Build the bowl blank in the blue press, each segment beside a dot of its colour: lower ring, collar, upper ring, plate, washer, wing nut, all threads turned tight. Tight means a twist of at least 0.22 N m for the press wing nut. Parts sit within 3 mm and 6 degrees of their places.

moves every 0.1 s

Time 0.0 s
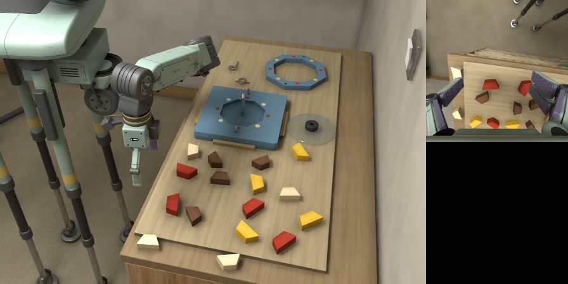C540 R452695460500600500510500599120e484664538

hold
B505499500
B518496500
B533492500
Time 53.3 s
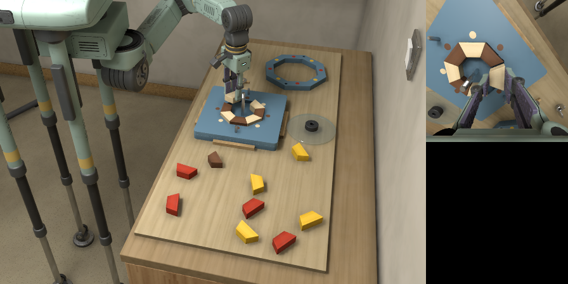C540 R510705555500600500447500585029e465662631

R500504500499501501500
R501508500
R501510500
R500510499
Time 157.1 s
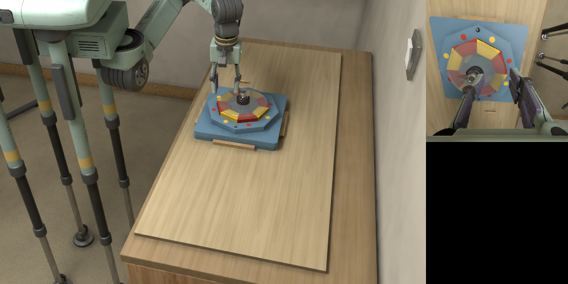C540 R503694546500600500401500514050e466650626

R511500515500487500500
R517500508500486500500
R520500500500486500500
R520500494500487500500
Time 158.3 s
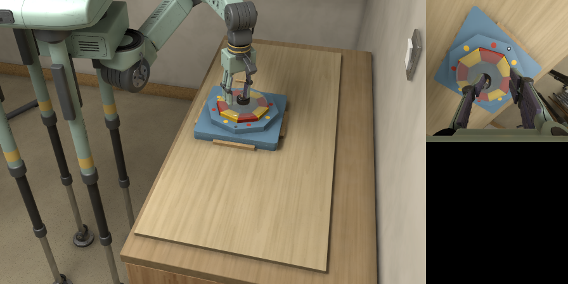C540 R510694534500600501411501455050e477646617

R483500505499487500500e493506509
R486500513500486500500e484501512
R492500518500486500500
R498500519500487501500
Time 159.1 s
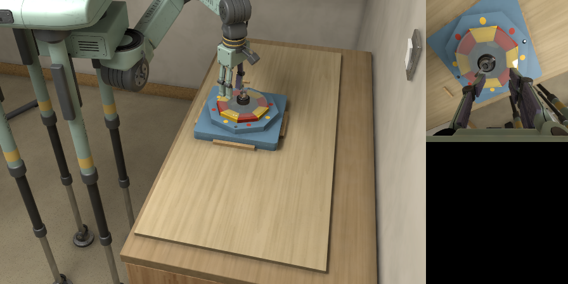C540 R509694544500600500435500424049e468647623

R525500493500487500500e517499489
R522500486500487499500e524506488
R516500481500487499500e523503485
R510500478500487500500e521501485
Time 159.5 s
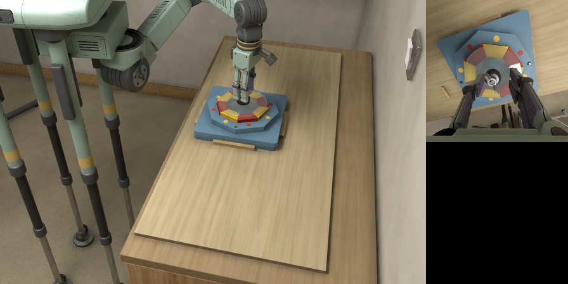C540 R518694539499600500451500413050e477647618

R501500479500487500500e519503487
R495500481500487499500e512500490
R487501486500487499500e503496495
R482500492500487500500e499500501
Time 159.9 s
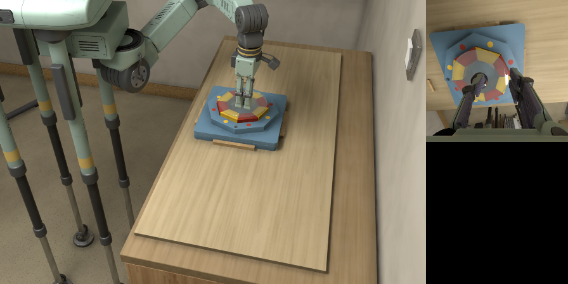C540 R518694532500600501467501406050e482647613

R481500500499486500500e498507506
R482500507499486500500e492507510
R488500514500487500500
R494500518500487501500
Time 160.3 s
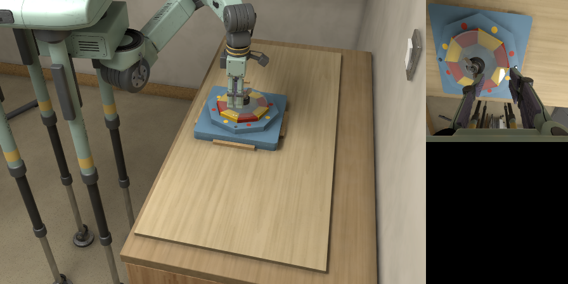C540 R510694532500600500486500401050e479648617

R503500520500486501500
R509501519500486500500
R517501516501486500500
R523500510501487500500
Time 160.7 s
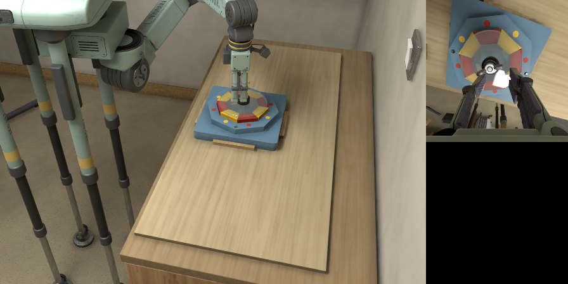C540 R513694541500600500509500400049e473648620

R527500504500487500500
R526500498500487500500
R522500491500487500500e518501488
R515500484500487499500e522508488
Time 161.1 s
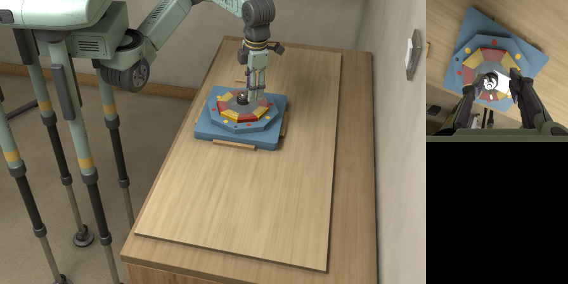C540 R523694540499600500528500404050e478646617

R507501481500487499500e517503488
R500501481500487499500e510496488
R492500484500487500500e508499492
R486500488500486500500e506506498
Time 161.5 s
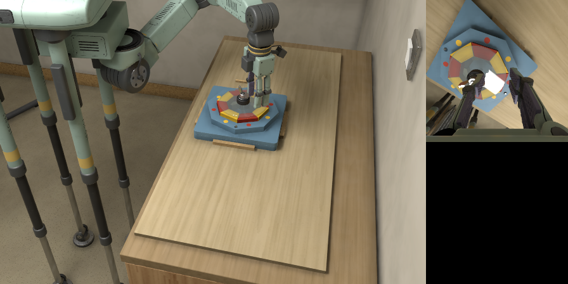C540 R524695533499600500547501411050e483647612

R483500494500486500500e499503503
R481500501500487500500e491497507
R483500510500487500500e485496511
R489500516500487500500
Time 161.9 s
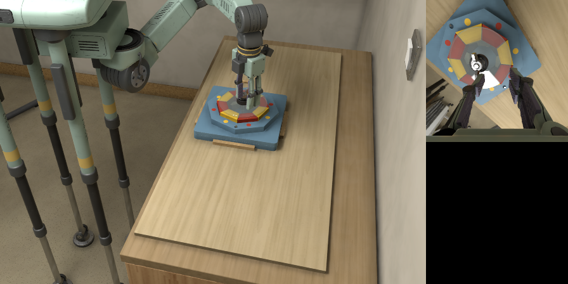C540 R517695533500600500563500422049e481647615

R496500521500486500500
R503500523500487500500
R510500524500487501500
R516501521500487501500
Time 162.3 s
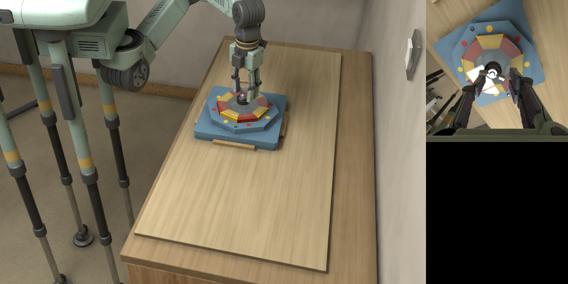C540 R518695542500600500577500436049e473647620

R516500515500489500500
R512500508500492500496
R502500502
R492501499501499499488
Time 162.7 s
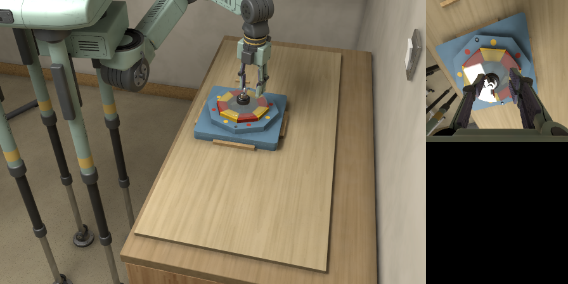C540 R522695546499600500584501446047e472646621

R487502496
R486504494500500500491
R490505495e502507502
R495505496e506511502
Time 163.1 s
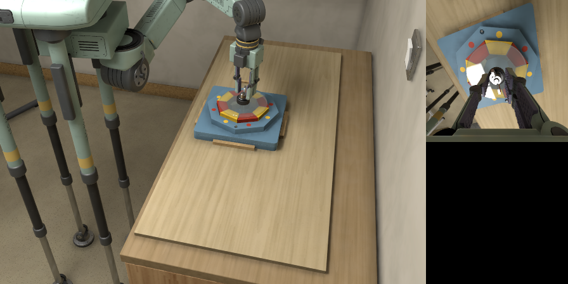C540 R517696545500600500584500447032e471646621

R498503498e505508501
R499501499
hold
R500500500500500500468
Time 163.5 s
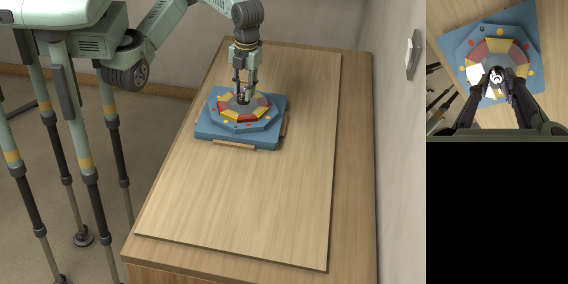C540 R516697544500600500584500446032e472648622

hold
R500500500
hold
hold
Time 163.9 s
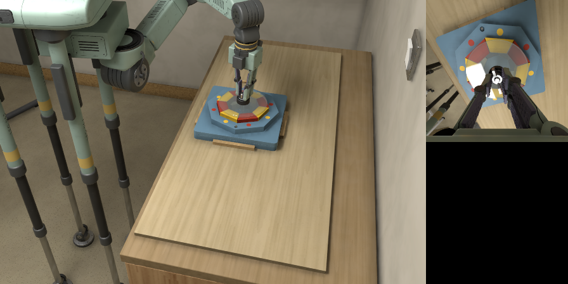C540 R516697544500600500585500447019e472648622

hold
hold
hold
R500501500500518500500
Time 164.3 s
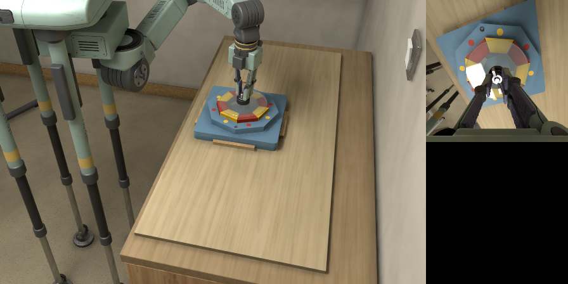C540 R516697544500600500583500444019e472648622

R500501500500535500500
R500501500500542500500
R500501500500543500500
R500500500500543500500e504508501
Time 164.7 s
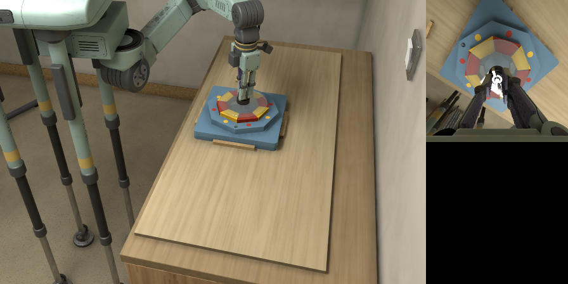C540 R516697544500600500536500407019e476656622

R500500500500542500500
R500500500500542500500e500500500
R500500500500542500500e500500500
R500500500500542500500e498496500
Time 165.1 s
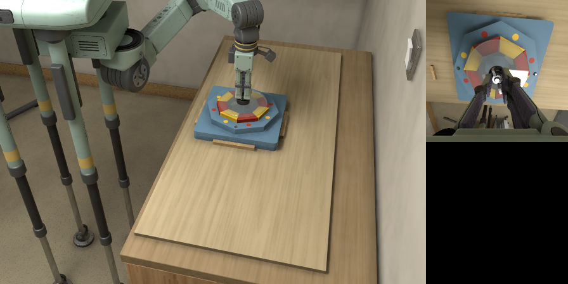C540 R516697544500600500475500403019e477657622

R500500500500544501500e501501500
R500500500500543501500e498496500
R500500500500541500500e499500501
R499500500500532500500
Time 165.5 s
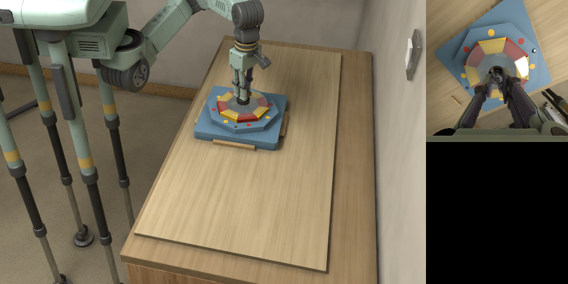C540 R516697544500600500430500429019e476656622

R500500500500498500500
hold
hold
R500500500500500500500
hold
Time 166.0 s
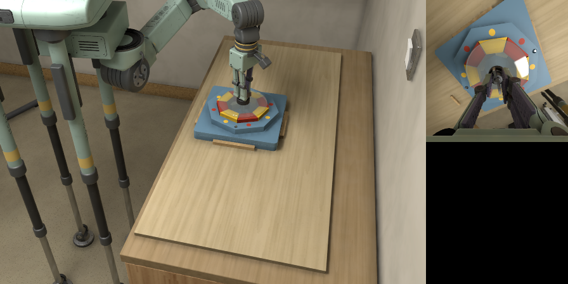C540 R516697544500600500431500428019e476655622

R500500500500500500517
hold
hold
hold
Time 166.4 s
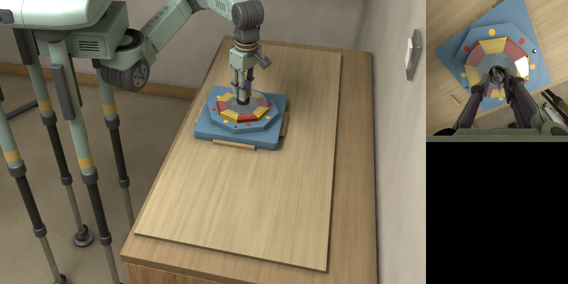C540 R516697544500600500431500428028e476655622

hold
hold
R500500500500500500524
R500495500
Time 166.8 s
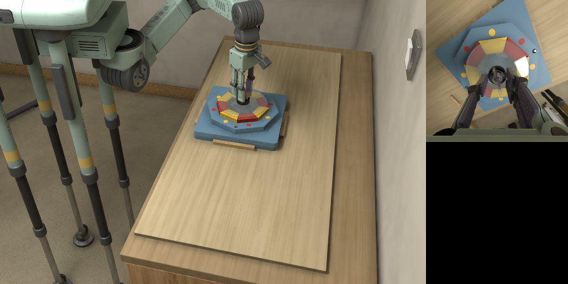C540 R516697544500600500431500428039e476655622

R500487500
R496473500
R490460501
R482455502
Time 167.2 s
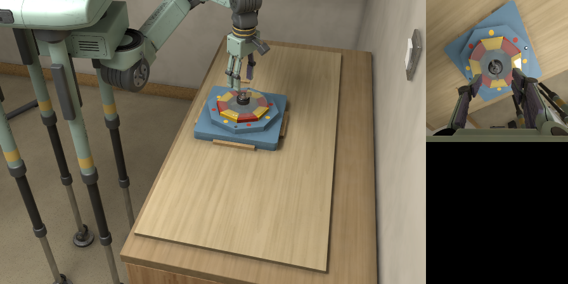C540 R514684544500600500431500428060e475650621

R476455502
R479464502
R488475501
R496486500
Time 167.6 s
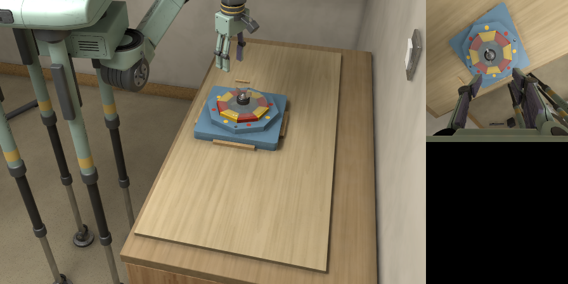C540 R507670545500600500431500428060e470643620

R499496500
hold
R500500500
hold
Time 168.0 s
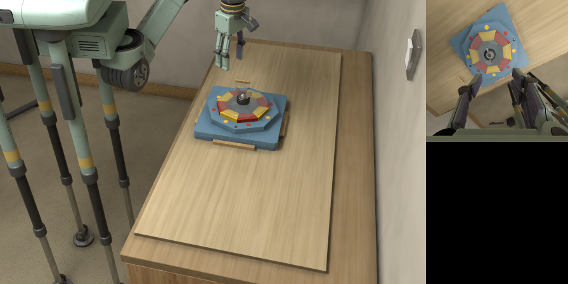C540 R506670545500600500431500428060e470643620

hold
hold
hold
hold
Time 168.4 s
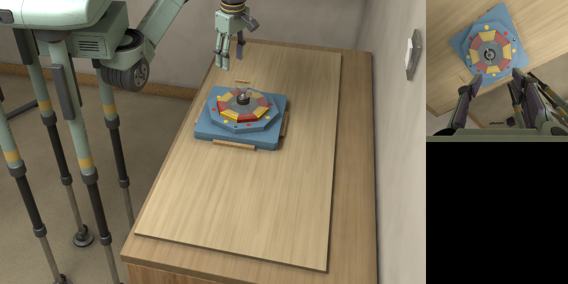C540 R506670545500600500431500428060e470642620

done
